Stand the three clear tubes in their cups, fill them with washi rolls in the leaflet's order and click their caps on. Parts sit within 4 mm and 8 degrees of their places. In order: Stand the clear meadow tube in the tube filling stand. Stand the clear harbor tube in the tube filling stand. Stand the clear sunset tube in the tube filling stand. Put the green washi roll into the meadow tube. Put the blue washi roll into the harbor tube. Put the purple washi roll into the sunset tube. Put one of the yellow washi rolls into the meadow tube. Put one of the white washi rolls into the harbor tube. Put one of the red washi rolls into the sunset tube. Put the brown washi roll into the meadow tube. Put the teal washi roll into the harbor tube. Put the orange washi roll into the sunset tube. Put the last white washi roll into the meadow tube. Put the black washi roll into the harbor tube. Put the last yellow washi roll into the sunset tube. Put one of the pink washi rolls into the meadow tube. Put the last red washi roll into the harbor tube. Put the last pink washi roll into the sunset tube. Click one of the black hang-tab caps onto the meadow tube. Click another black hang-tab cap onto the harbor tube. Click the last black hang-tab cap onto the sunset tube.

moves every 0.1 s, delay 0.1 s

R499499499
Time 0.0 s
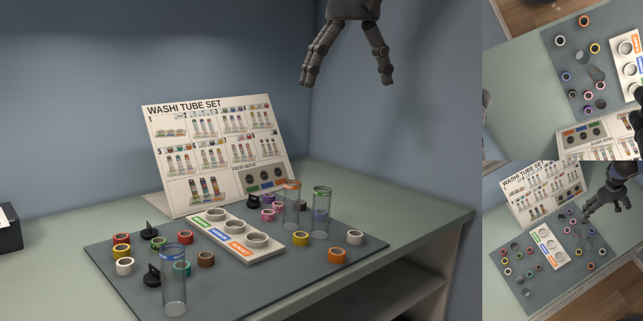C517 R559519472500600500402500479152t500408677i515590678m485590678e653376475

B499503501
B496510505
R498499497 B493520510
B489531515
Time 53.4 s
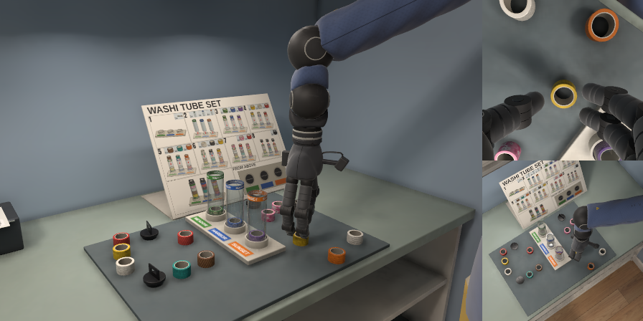C517 R537595453500600500457500410039t500469676i515530678m485530678e631457452

R500513499t500505500i500496500m500495500
R499509499t500505500i500496500m500495500
R499504499t500505500i500496500m500495500
Rt500505500i500496500m500495500
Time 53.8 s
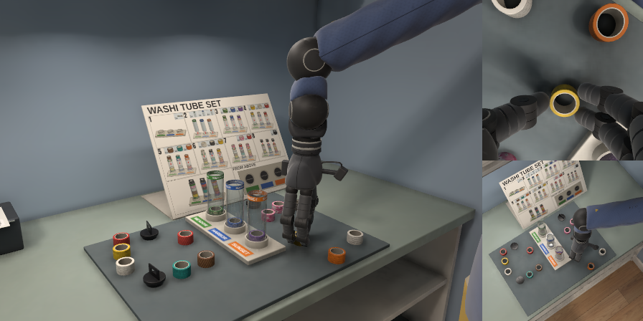C517 R537600453500600500457500410027t500475677i515525678m485524678e630460452

Rt500501500i500501500m500499500
R499498500t500503498i500498499m500496498
R496495506t500507497i500495498m500494497
R492489514t500510496i500493498m500492497e494493501
R487480521500499500500t500509497e491487501
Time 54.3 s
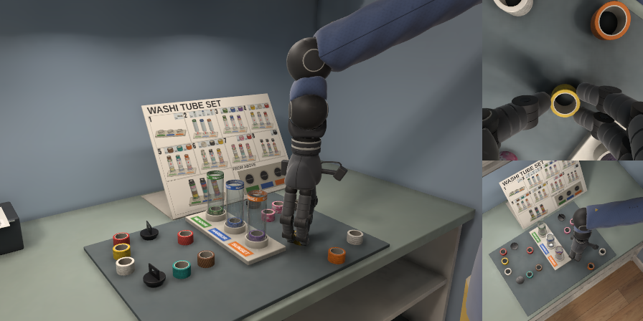C517 R535599455500600500457500410025t500476676i515524677m485523678e629459452

R483471524e486486502
R479465525500499500500e483483502
R479465522e482482502
R475461520501499500500
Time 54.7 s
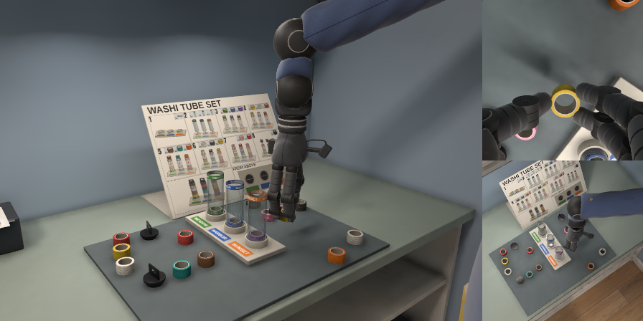C517 R528587465500600500459500409024t500477676i515524677m485523678e622451452

R473464517
R469465515500499500500
R466467514
R462473512500499500500
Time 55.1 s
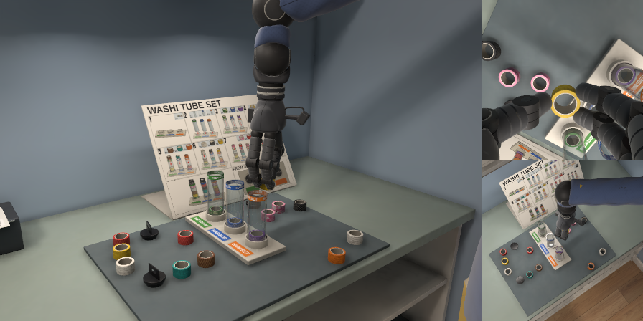C517 R515572473500600500460500408024t500477676i515524677m485523678e611444452

R458479510501499500500
R456489507501498499500e453499495
R458498505e451502493
R467503503
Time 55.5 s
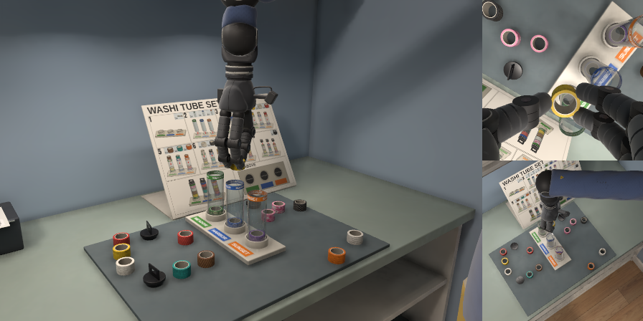C517 R497565477500600500462500408024t500477676i515524677m485523678e592442449

R478504501
R489502500
hold
hold
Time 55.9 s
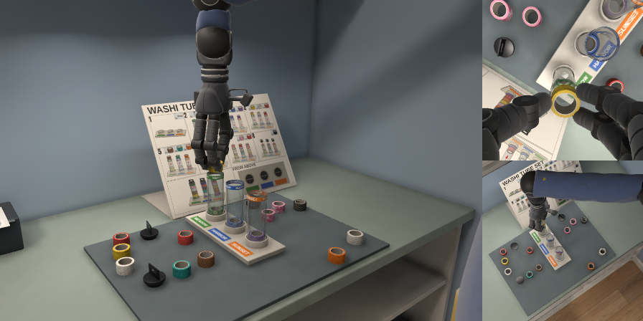C517 R489567478501600500462500408024t500477676i515524677m485523678e586443447

hold
hold
hold
R500500499500499501500
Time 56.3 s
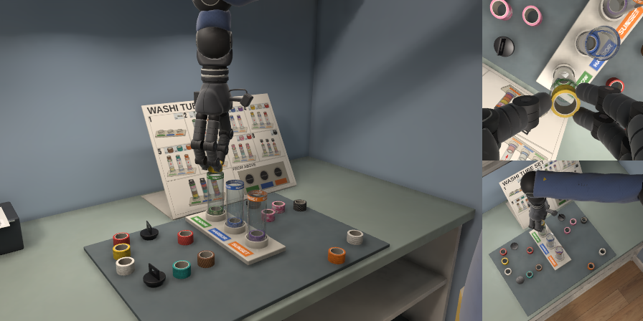C517 R489567478500600500462500408024t500477676i515524677m485523678e586443447

R500502499
R500503499500500500500
R499502498
R499501498
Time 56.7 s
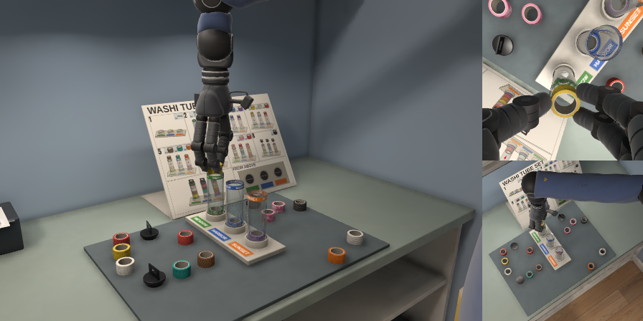C517 R489569478500600500462500407024t500477676i515524677m485523678e586444447

R500501499
R500501499
hold
hold
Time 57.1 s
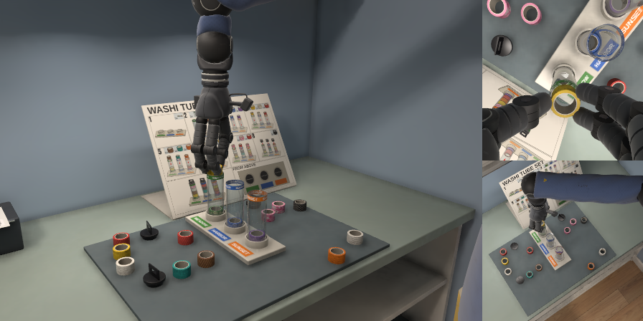C517 R489570478500600500462500407024t500477676i515524677m485523678e586445447

hold
hold
hold
R500498498
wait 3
Rt500504499i500497499m500496499
Rt500501500i500499500m500499500
R500500498t500499500i500502500m500502500
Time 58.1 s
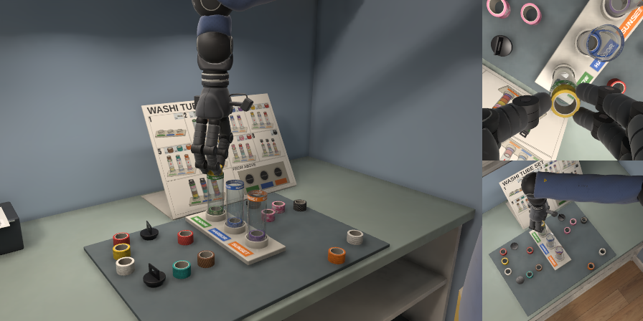C517 R489569478500600500462500407025t500476676i515524677m485523678e586445447

Rt500497500i500503500m500503500
R499499499t500496500i500504500m500504500
R499498499t500494500i500505500m500506500
Rt500495500
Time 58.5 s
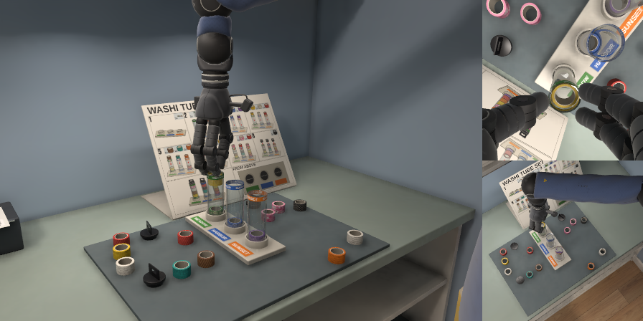C517 R489570478500600500462500407032t500473676i515527678m485527678e586445447

hold
R499497497t500498500
R494492492
R488488484
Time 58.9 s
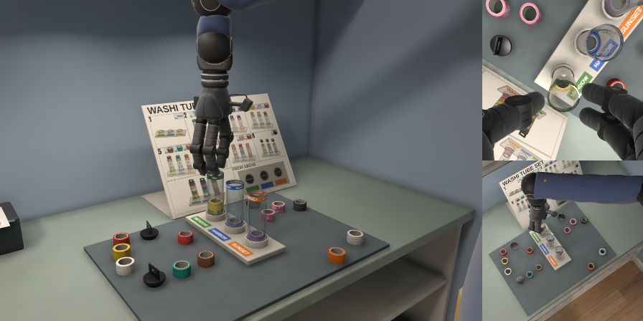C517 R488569477500600500462500407040t500468676i515530678m485531678e586445447

R479489473
R472495464
R469506461e472506493
R470515461
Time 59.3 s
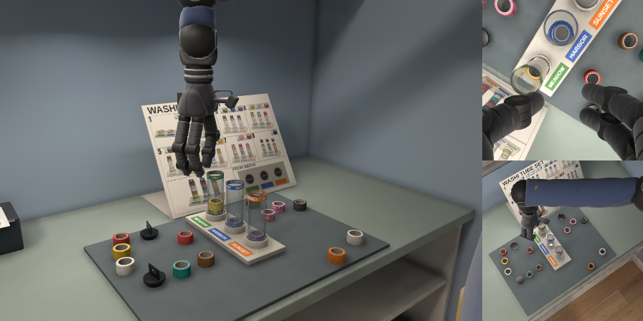C517 R479567465500600500462500407040t500468676i515530678m485531678e581444446

R471521463
R473525464
R473525465
R472526464
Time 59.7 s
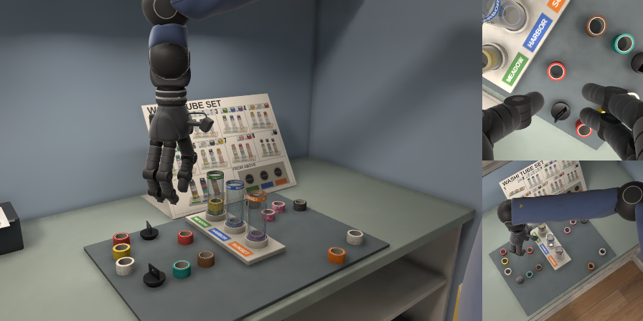C517 R468577449500600500462500407040t500468676i515530678m485531678e570450442

R472526464
R473525464
R473522466e471519485
R475520468e471516484
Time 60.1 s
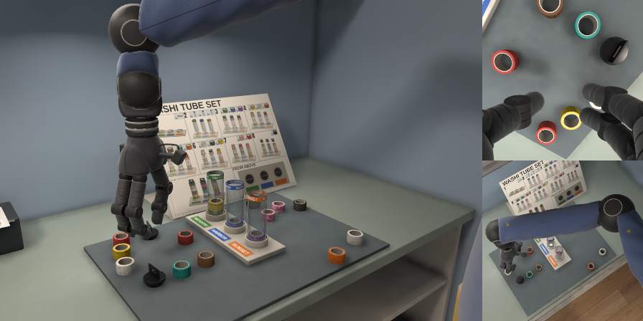C517 R456588434500600500462500407040t500468676i515530678m485531678e558459436

R480514474
R487508482
R494504490
hold
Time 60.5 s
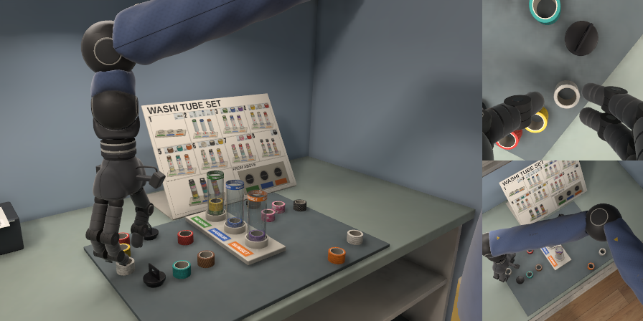C517 R449594424500600500462500407040t500468676i515530678m485531678e548465430

R500499499
R500499499
R500500499t500504500i500496500m500495500
R499506498
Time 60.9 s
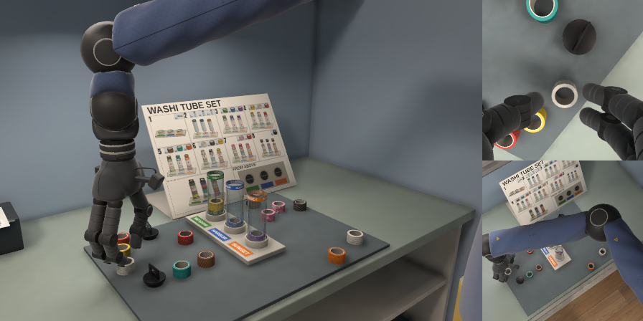C517 R449594424500600500462500407040t500468676i515530678m485531678e548465430

R499512498t500504500m500495500
R500513499t500504500i500496500m500495500
R501509499t500504500m500495500
R500504499t500504500i500496500m500495500
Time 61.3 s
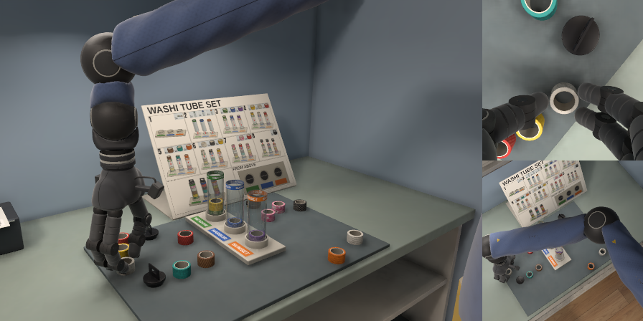C517 R449599424500600500462500407029t500473676i515525678m485524678e548468430

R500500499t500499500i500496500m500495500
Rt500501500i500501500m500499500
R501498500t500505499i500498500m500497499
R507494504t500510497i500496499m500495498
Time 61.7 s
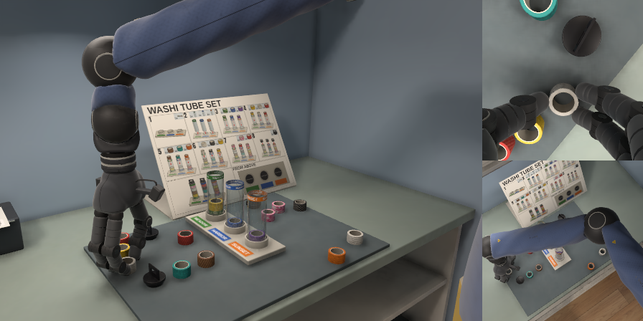C517 R449600424500600500462500407027t500474677i515524678m485522678e548468430

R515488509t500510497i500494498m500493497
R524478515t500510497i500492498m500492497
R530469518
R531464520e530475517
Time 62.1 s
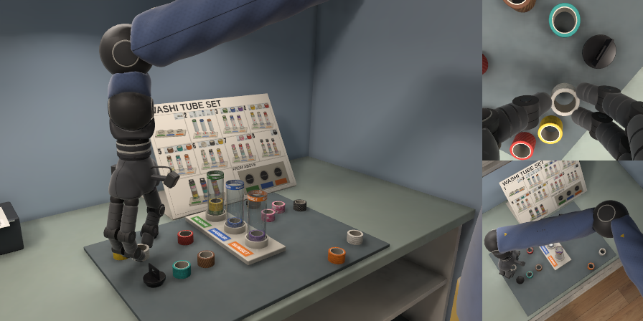C517 R459591431499600501462500407023t500477676i515524678m485521678e558462436

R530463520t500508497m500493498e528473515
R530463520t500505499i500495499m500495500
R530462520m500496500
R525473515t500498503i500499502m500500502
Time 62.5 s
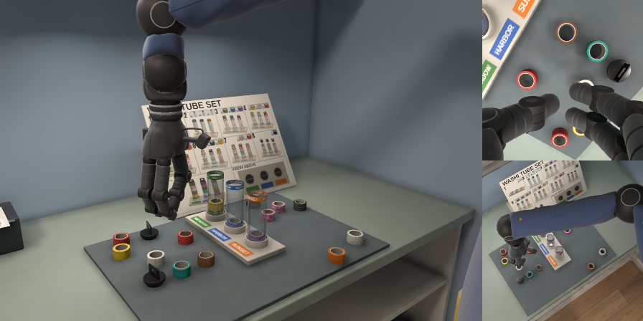C517 R472576441499600501462500407005t500486673i515515676m485513676e573450443

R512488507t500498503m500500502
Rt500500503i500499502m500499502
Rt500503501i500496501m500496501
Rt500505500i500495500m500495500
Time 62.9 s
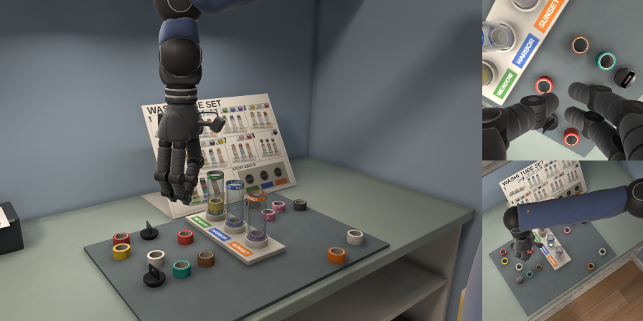C517 R475573443500600500462500407005t500486677i515514679m485512678e576449444

Rt500505500i500494500m500495500
R500499498t500498500i500501500m500504500
R496502494500502500500t500488500i500511500m500513500
R489506489500504500500t500479500i500520500m500522500
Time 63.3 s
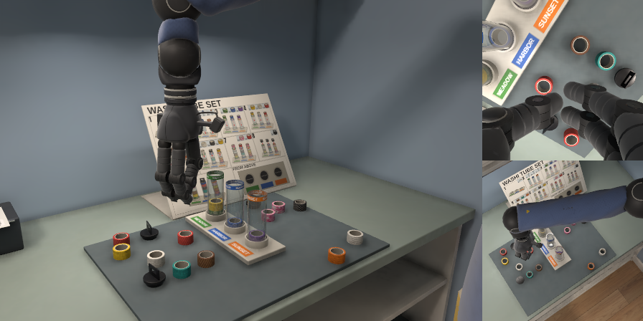C517 R474574442500600500461500408006t500485677i515514678m485513678e575449444

R484517485500508500500i500518500
R481528482500512500500
R481534481500514500500
R482533483500515500500
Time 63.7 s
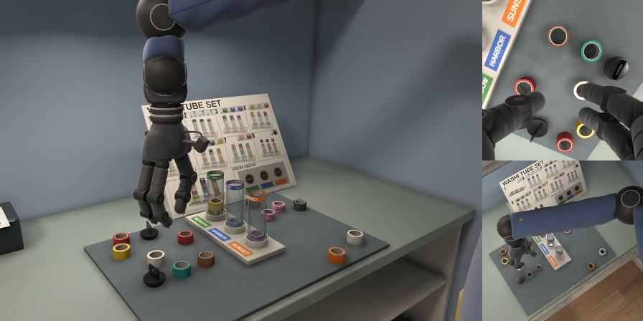C517 R467585435500600500447500415040t500468677i515531679m485530678e567459441

R486528485500514500500
R491520489501512500500
R495510493501508500500e494509496
hold
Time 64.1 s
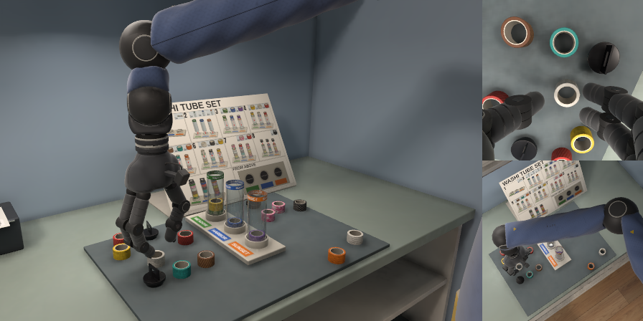C517 R463594431501600500433500426041t500468677i515531679m485531678e562467438

R500499499
hold
hold
hold
R499505498t500505500i500494500m500494500
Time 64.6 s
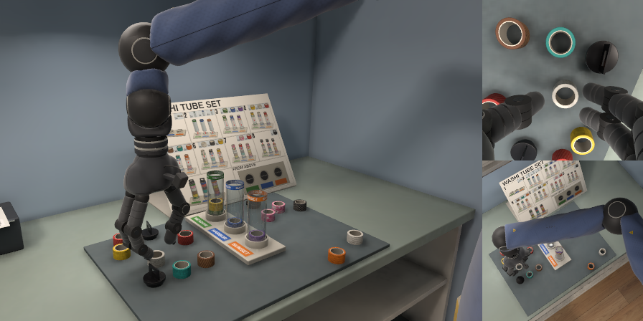C517 R463594431500600500433500426041t500468677i515531679m485531678e562467438

R499512498
R500513498t500505500i500494500m500494500
R500510499t500505500i500494500m500494500
Rt500505500i500494500m500494500e498502497
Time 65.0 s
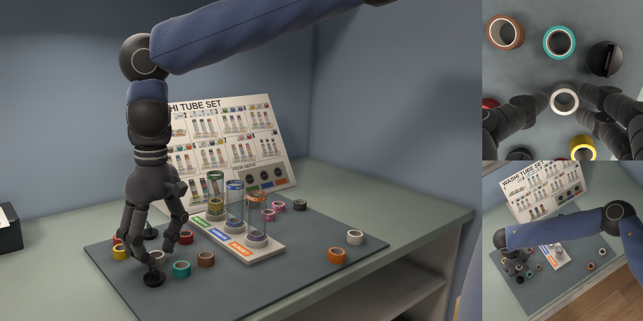C517 R463599431501600500433500426029t500473677i515525679m485525678e561470437

Rt500501500i500494500m500499500
Rt500504499i500497499m500497499
R501500498t500508497i500495498m500495498
R505491503t500510496i500495497m500494497
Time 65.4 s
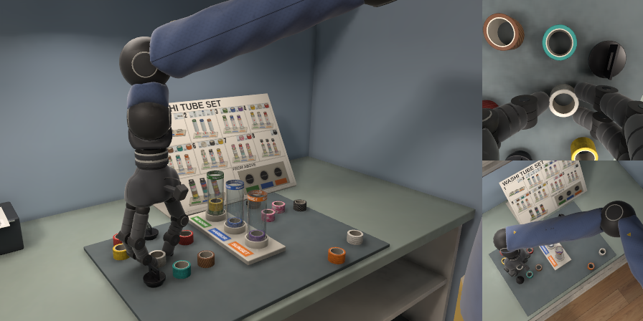C517 R463600431500600500433500426026t500474677i515522679m485522679e561470437

R511484507t500507497m500495498
R518474512i500495498
R524466517t500506498
R527462520500500500500t500507498m500494498
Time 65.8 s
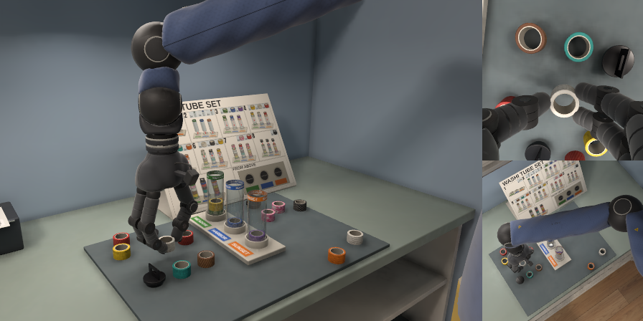C517 R470590437500600500433500426024t500476676i515523678m485522678e570463441

R527462520t500508498i500494498e528473511
R528463520t500509497i500493498m500493498
R530463521e526459508
R532466523e527461506
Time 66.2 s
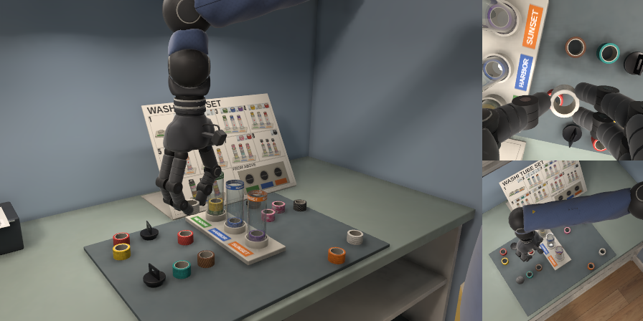C517 R482575446500600500433500426024t500476676i515522678m485522678e583449447

R532469525e531475506
R534479524e531488505
R533485526e529489504
R527500518
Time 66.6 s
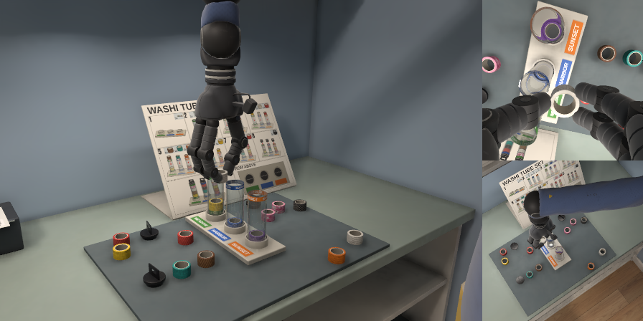C517 R496565458500600500433500426024t500476676i515522678m485522678e597440449

R517505512
R507506505
hold
hold
